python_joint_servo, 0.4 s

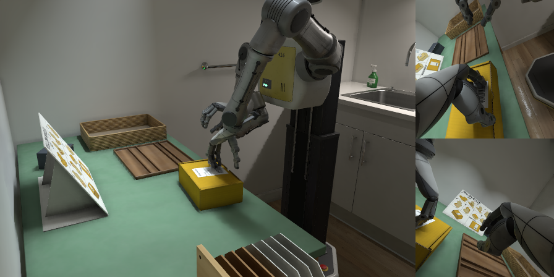R joints 9 14 -72 133 -65 -97 59, 412 -52 979, 64 -9 -77, 76 -10 64, 24, tips 15 31 134, 25 71 136, 7 71 135, -11 71 131. L joints 111 48 -147 116 -65 1 160, 452 152 901, -6 21 -98, -31 92 22, 77, tips 11 -5 134, 25 -97 135, 8 -99 136, -11 -98 131. Torso joints 752. Base. Camera 1070 1127 1396, -46 -83 -33, -88 48 0
right.servo_j([0.153, 0.241, -1.261, 2.320, -1.129, -1.688, 1.032])
right.gripper.move(0.024)
right.move_thumb(0.015, 0.031, 0.134)
right.move_index(0.025, 0.071, 0.136)
right.move_middle(0.007, 0.071, 0.135)
right.move_ring(-0.011, 0.071, 0.131)
left.servo_j([1.937, 0.843, -2.565, 2.031, -1.134, 0.011, 2.785])
left.gripper.move(0.077)
left.move_thumb(0.011, -0.005, 0.134)
left.move_index(0.025, -0.097, 0.135)
left.move_middle(0.008, -0.099, 0.136)
left.move_ring(-0.011, -0.098, 0.131)
torso.move(0.752)
base.move(0.000, 0.000, 0.000)

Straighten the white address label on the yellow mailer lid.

right.servo_j([0.151, 0.240, -1.264, 2.323, -1.132, -1.689, 1.029])
right.gripper.move(0.029)
right.move_thumb(0.014, 0.027, 0.134)
right.move_index(0.025, 0.075, 0.136)
right.move_middle(0.007, 0.075, 0.135)
right.move_ring(-0.011, 0.075, 0.131)
left.servo_j([1.937, 0.857, -2.550, 2.031, -1.124, 0.061, 2.772])
left.gripper.move(0.081)
left.move_thumb(0.010, -0.001, 0.134)
left.move_index(0.025, -0.101, 0.135)
left.move_middle(0.009, -0.100, 0.136)
left.move_ring(-0.011, -0.102, 0.131)
